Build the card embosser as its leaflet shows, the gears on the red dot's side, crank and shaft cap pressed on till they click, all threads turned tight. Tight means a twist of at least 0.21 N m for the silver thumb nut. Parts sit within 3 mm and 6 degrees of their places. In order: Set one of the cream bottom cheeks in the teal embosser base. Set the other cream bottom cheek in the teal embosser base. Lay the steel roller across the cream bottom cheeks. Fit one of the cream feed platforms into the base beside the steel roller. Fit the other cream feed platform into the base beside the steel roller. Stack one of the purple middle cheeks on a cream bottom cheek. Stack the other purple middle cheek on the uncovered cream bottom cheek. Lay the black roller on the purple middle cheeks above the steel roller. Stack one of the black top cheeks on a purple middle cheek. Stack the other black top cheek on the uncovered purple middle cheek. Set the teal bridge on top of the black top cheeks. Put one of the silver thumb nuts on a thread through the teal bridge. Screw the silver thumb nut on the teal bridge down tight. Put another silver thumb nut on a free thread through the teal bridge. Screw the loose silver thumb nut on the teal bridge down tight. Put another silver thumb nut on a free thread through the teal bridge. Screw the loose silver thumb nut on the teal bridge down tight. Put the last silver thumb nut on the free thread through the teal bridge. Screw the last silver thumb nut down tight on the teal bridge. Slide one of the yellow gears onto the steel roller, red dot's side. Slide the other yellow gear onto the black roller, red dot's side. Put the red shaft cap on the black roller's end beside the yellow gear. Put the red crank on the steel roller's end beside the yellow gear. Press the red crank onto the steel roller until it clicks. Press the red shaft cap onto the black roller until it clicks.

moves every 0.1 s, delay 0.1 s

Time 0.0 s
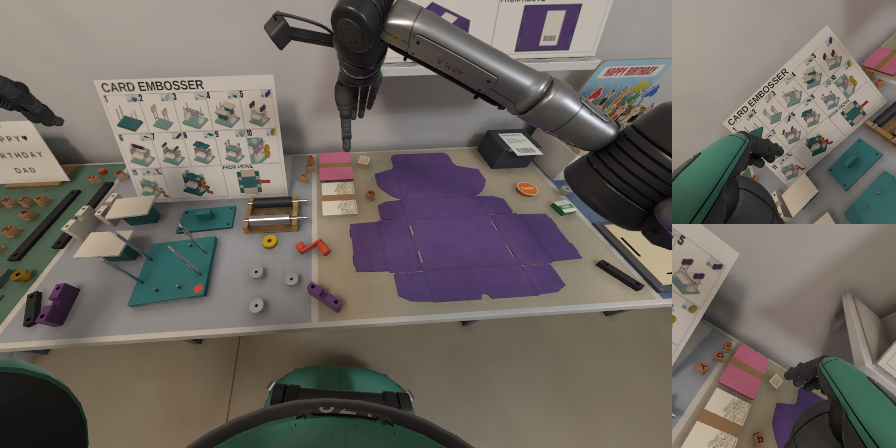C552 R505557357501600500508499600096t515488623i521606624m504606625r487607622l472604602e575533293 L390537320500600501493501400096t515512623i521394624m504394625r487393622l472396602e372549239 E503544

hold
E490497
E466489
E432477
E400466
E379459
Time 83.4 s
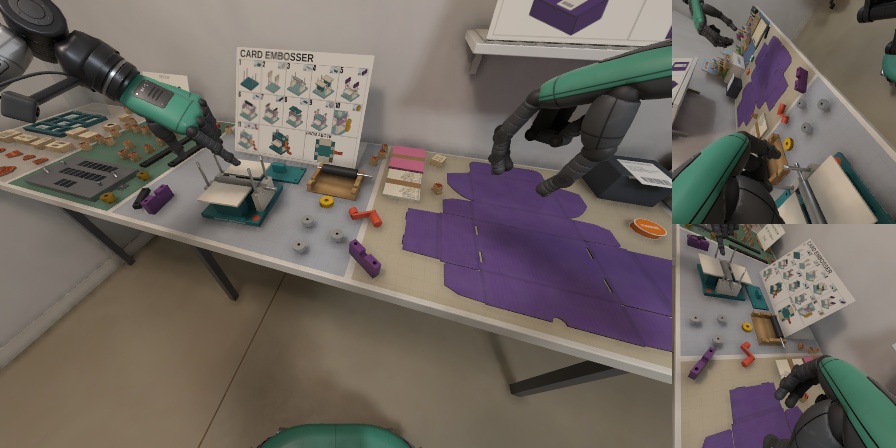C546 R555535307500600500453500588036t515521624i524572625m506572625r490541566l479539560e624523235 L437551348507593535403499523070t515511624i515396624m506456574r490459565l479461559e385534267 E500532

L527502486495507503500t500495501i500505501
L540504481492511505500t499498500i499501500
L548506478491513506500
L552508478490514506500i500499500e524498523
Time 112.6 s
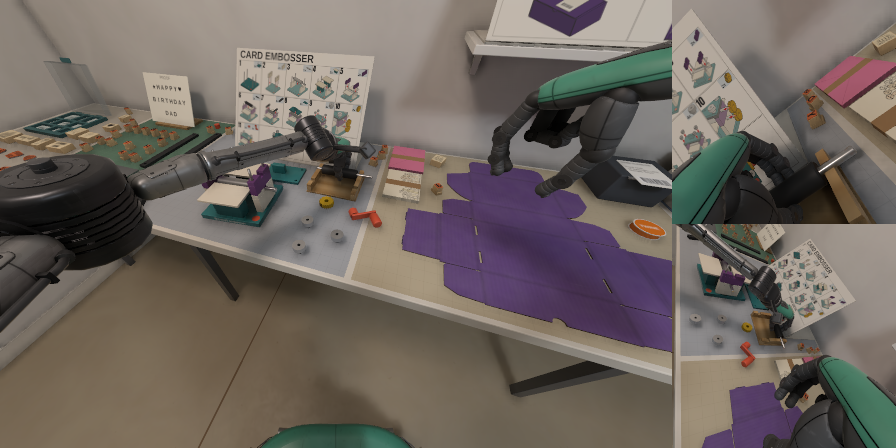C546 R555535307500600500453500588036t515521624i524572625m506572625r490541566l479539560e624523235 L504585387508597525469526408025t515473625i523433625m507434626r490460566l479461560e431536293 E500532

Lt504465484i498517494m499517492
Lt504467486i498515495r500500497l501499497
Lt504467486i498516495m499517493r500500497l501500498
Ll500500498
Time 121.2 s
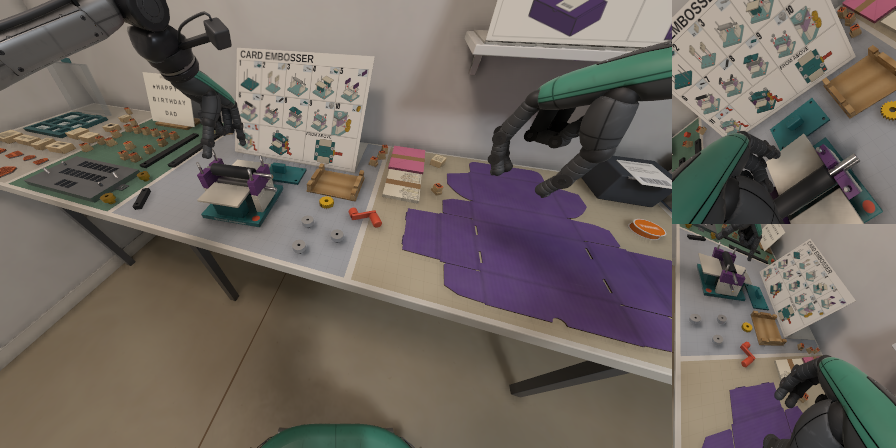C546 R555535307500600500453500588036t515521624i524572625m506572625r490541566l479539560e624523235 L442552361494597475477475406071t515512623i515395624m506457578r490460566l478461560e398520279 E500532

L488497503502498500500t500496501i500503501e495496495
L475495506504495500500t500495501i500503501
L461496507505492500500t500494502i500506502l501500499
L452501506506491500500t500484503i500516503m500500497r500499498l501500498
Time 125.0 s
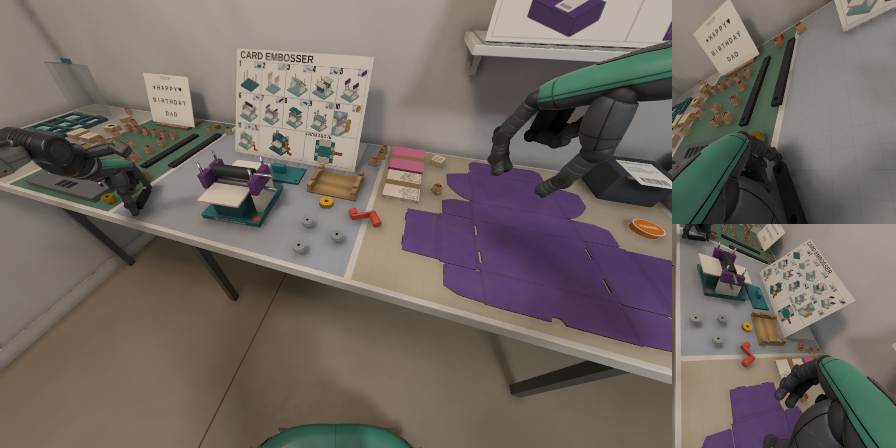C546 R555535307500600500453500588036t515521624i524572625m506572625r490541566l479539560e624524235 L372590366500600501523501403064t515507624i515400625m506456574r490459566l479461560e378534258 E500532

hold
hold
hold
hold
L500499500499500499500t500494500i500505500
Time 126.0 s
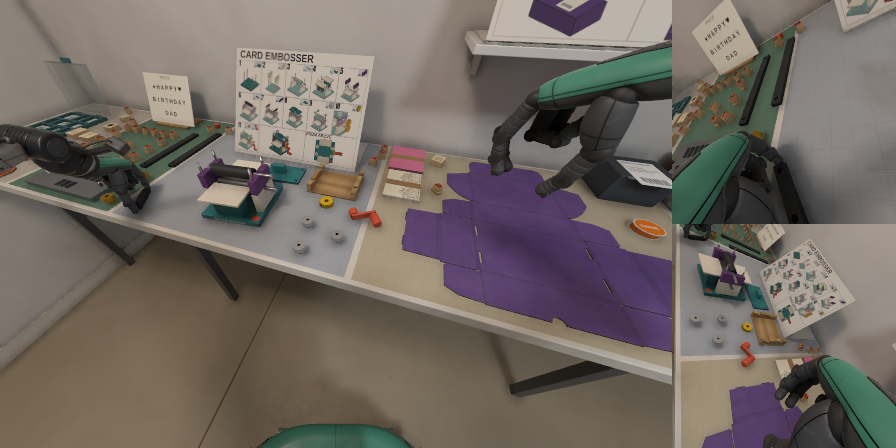C546 R555535307500600500453500588036t515521624i524572625m506572625r490541566l479539560e624523235 L372589365500600500523499403054t515500624i515405625m506456574r490459566l479461560e378533257 E500532

Lt500494500i500506500
Li500505501
Lt501488500i501513501m500500497r500500498l500500498
Lt501481499i501521500r500500497
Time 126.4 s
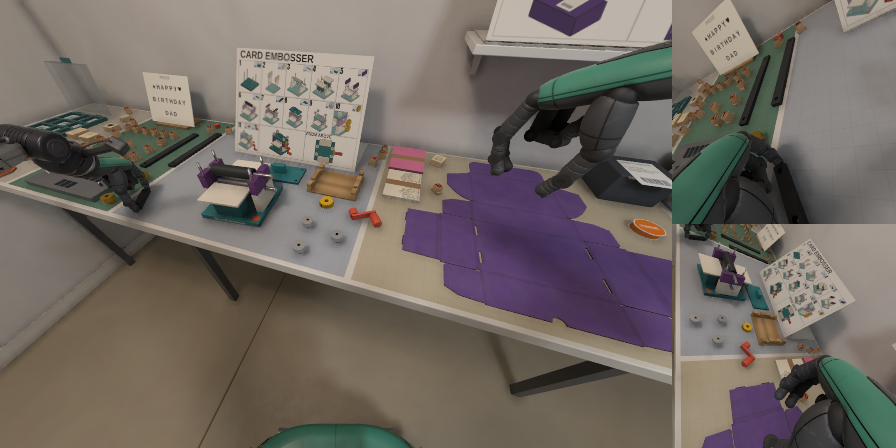C546 R555535307500600500453500588036t515521624i524572625m506572625r490541566l479539560e624523235 L372589366500600500523500403049t515496624i515408625m506456574r490460566l479461560e378533257 E500532

Lt501479499i502523499m500500497l501500497
Lt500478499i501523499m500500497r500500497
L500498500m500500497r500500497l501499497
L500486500t501478499m500500497
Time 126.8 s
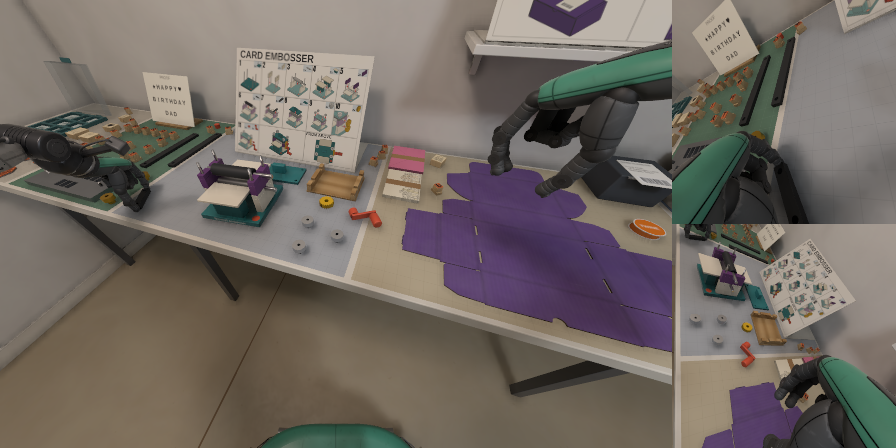C546 R555535307500600500453500588036t515521624i524572625m506572625r490541566l479539560e624523235 L372589366500600500523500403047t515495624i515410625m506456570r490460562l479461556e378533257 E500532

L502472500m500500497r500500497l500500498
L512460500500504500500m500500497l500500498
L524457500500508500500m500500497r500500497l500500498
L536462500500511500500
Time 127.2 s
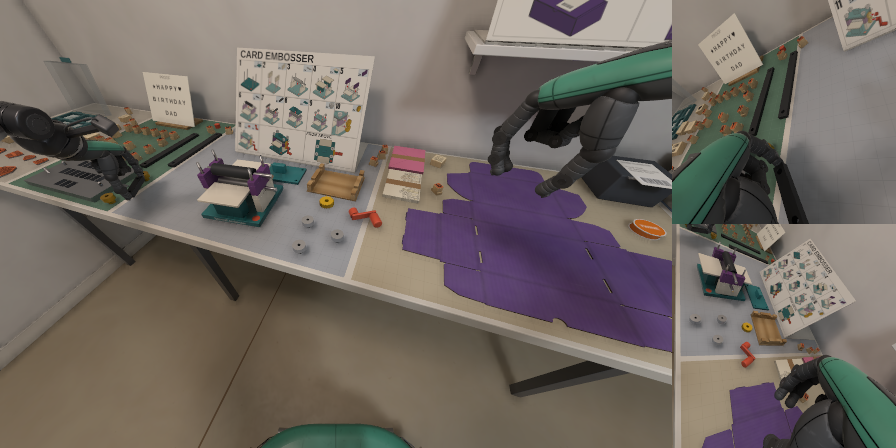C546 R555535307500600500453500588036t515521624i524572625m506572625r490541566l479539560e624523235 L374579365500600500521500402047t515495624i514410625m506456567r491460560l479460554e378531257 E500532

L545469500500512500500m500500497r499499498l500499498
L550475500500512500500e503492505
L552477500500512500500e504491506
L552478499500512500500m500499499r500499499l500499499
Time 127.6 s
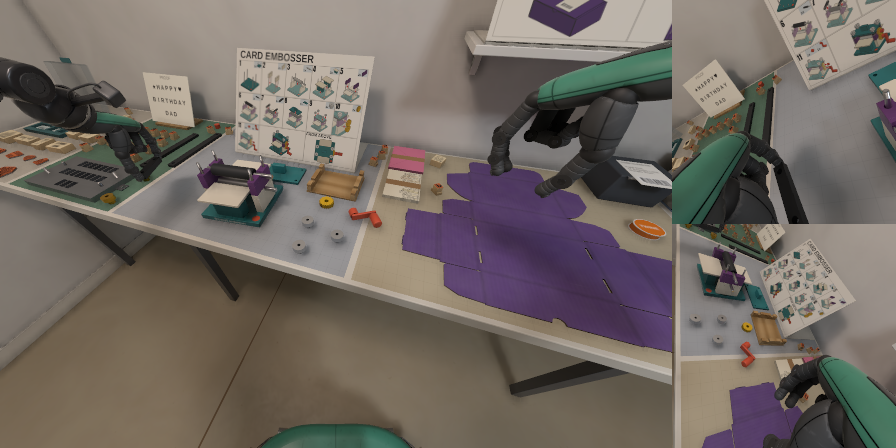C546 R555535307500600500453500588036t515521624i524572625m506572625r490541566l479539560e624524235 L394565365500600500503500400047t515495624i514410625m506456563r490459557l479459551e378528258 E500532

L551479499499511499500
L551480500499511499500
L549483500500511500500r500498499
L542488499500510500500
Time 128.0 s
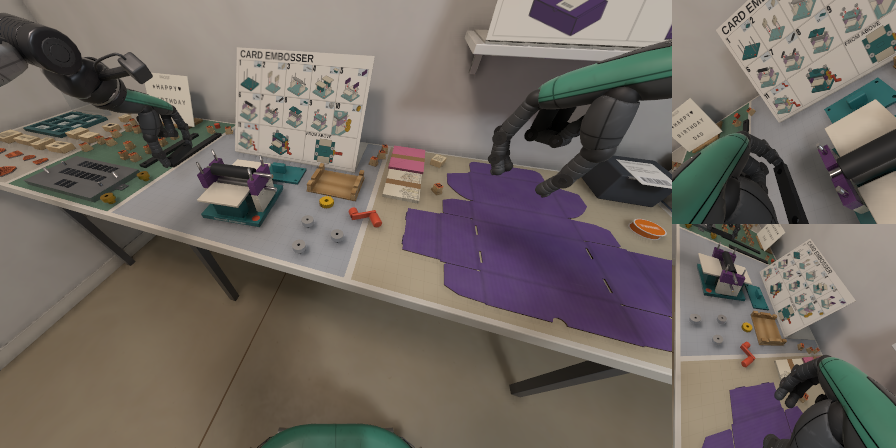C546 R555535307500600500453500588036t515521624i524572625m506572625r490541566l479539560e624523235 L415556365500600499487499401048t515495624i514410625m506455562r490458556l478458551e381525263 E500532

L532492499500507500500
L518497500500504499500e504496505
L506499500
hold
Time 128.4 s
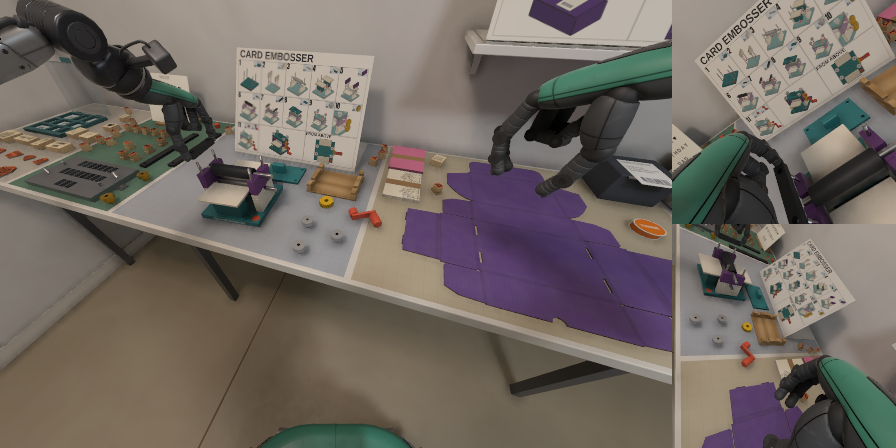C546 R555535307500600500453500588036t515521624i524572625m506572625r490541566l479539560e624523235 L426553364500600500478500402048t515495624i514410625m506455562r490457556l478458551e384524266 E500532

hold
L500501500
L500503500500500501500
L500505501501500502500
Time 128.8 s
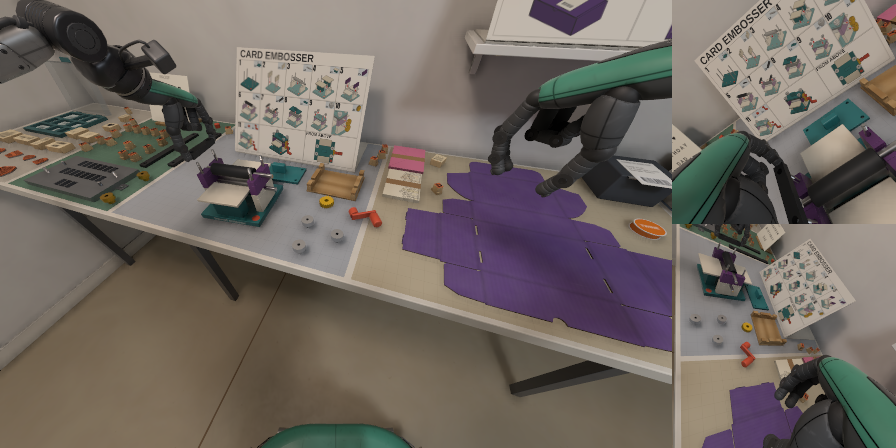C546 R555535307500600500453500588036t515521624i524572625m506572625r490541566l479539560e624523235 L426554364500600500478500402048t515495624i514410625m506455562r490457556l478458551e384524266 E500532

L500505501501501502500
L500505500
L500504500500500501500
L500504500
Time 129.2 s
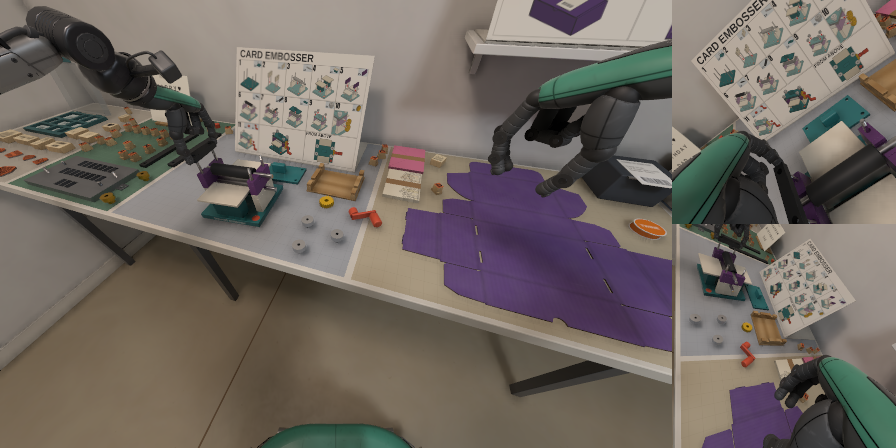C546 R555535307500600500453500588036t515521624i524572625m506572625r490541566l479539560e624523235 L426556365498600500477500403048t515495624i514410625m506455562r490457556l478458551e384524266 E500532

L500504500
L500505500
L500505500
L500505499
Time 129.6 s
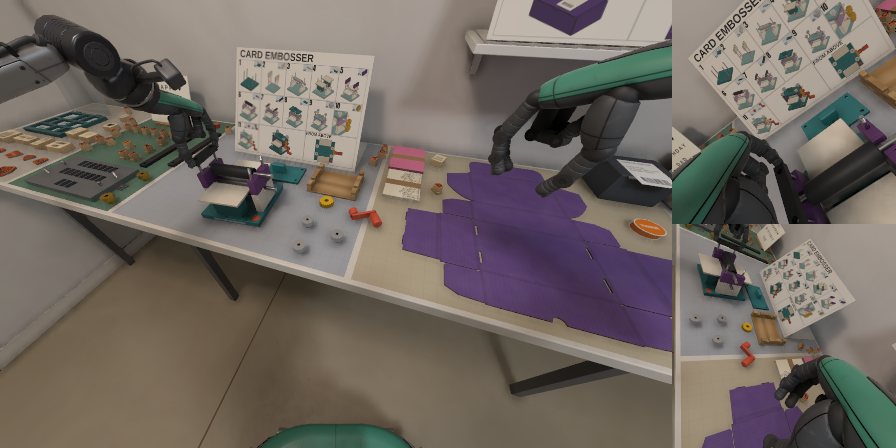C546 R555535307500600500453500588036t515521624i524572625m506572625r490541566l479539560e624523235 L426558365497600500477500403048t515495624i514410625m506455562r490457556l478458551e384525266 E500532

L500505499
L500505500
L500505500
L500506500
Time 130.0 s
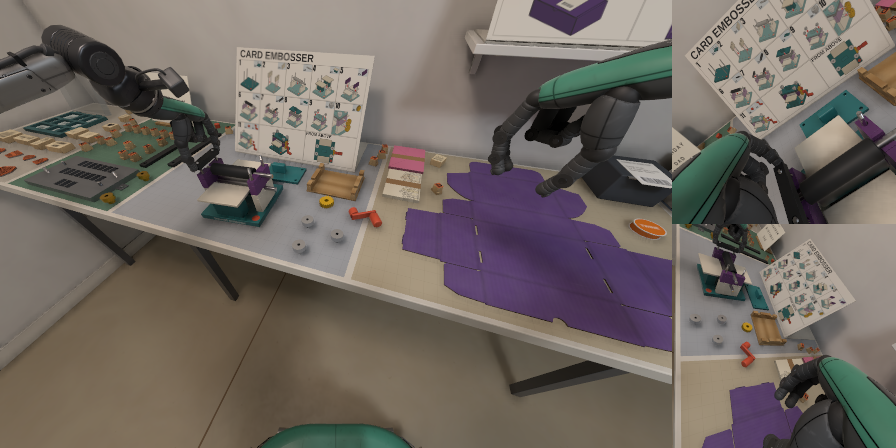C546 R555535307500600500453500588036t515521624i524572625m506572625r490541566l479539560e624523235 L426560365497600500477500403048t515495624i514410625m506455562r490457556l478458551e384525266 E500532

L500506499
L500506499
L500505500
L500504500
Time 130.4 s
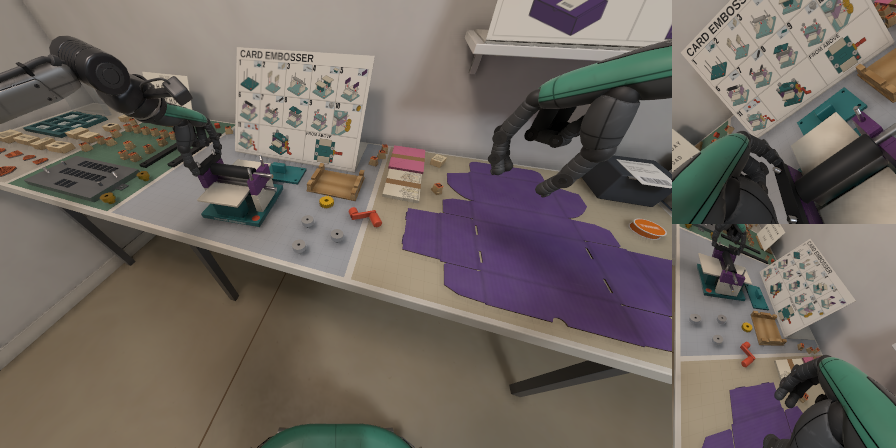C546 R555535307500600500453500588036t515521624i524572625m506572625r490541566l479539560e624523235 L426563365497600500477500403048t515495624i514410625m506455562r490457556l478458551e384526266 E500532

hold
hold
Lt500483499i502517500
Lt500494500i501506500
Lt500501500i500499500
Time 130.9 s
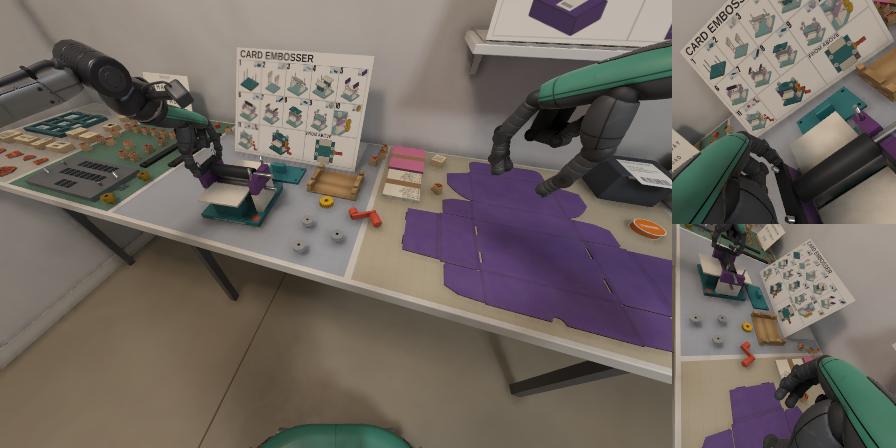C546 R555535307500600500453500588036t515521624i524572625m506572625r490541566l479539560e624523235 L426563365497600501477500403048t515495624i515410625m506455562r490457556l478458551e384527266 E500532

Lt500501500i499499500
Lt500502500i499498500
Lt500502500i500498500
Lt500507500i500495500m500501502r500501501l500501501
